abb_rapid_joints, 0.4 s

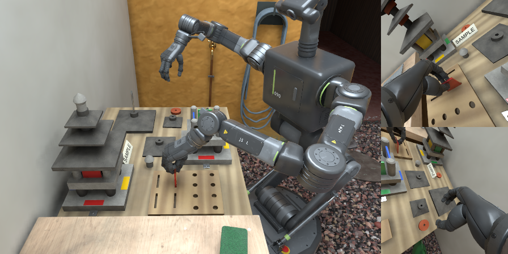R joints 147 85 -116 121 92 -75 24, 414 -349 196, 0 0 -100, 97 24 0, 51, tips 15 13 124, 24 79 125, 6 80 125, -10 40 66, -22 39 59. L joints 88 31 -79 93 59 -65 39, 591 58 65, 4 -2 -100, -90 44 -4, 1, tips 15 -39 125, 23 -55 125, 6 -55 126, -10 -40 62, -21 -39 56. Torso joints 216. Base. Camera 857 695 700, -37 -74 -56, -89 45 0
T_ROB_R: MoveAbsJ [147.2,85.1,-115.8,121.3,92.1,-74.7,23.6], vmax, fine, tool0;
T_ROB_R: g_MoveTo 51.4;
T_ROB_R: Set_thumb [14.8,13.4,124.3];
T_ROB_R: Set_index [24.2,79.4,125.4];
T_ROB_R: Set_middle [6.5,80.1,125.3];
T_ROB_R: Set_ring [-9.8,40.1,65.9];
T_ROB_R: Set_little [-21.5,39.5,59.3];
T_ROB_L: MoveAbsJ [87.9,31.1,-78.5,93.3,59.0,-65.2,39.0], vmax, fine, tool0;
T_ROB_L: g_MoveTo 0.9;
T_ROB_L: Set_thumb [14.9,-39.4,124.7];
T_ROB_L: Set_index [23.4,-55.5,125.3];
T_ROB_L: Set_middle [6.1,-55.1,125.8];
T_ROB_L: Set_ring [-10.0,-40.5,62.4];
T_ROB_L: Set_little [-21.0,-39.4,56.2];
Set_torso [215.8];
Set_base [0.0,0.0,0.0];

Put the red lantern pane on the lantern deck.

T_ROB_R: Set_thumb [15.2,13.1,124.3];
T_ROB_R: Set_index [24.2,79.5,125.4];
T_ROB_R: Set_middle [6.4,80.3,125.3];
T_ROB_R: Set_ring [-9.8,40.1,65.7];
T_ROB_R: Set_little [-21.4,39.2,59.4];
T_ROB_L: MoveAbsJ [94.1,31.3,-75.9,90.4,71.2,-66.8,25.9], vmax, fine, tool0;
T_ROB_L: g_MoveTo 0.0;
T_ROB_L: Set_thumb [16.9,-57.9,117.3];
T_ROB_L: Set_index [21.9,-47.3,122.2];
T_ROB_L: Set_middle [5.5,-46.0,121.1];
T_ROB_L: Set_ring [-10.0,-41.5,58.3];
T_ROB_L: Set_little [-20.8,-40.0,53.1];
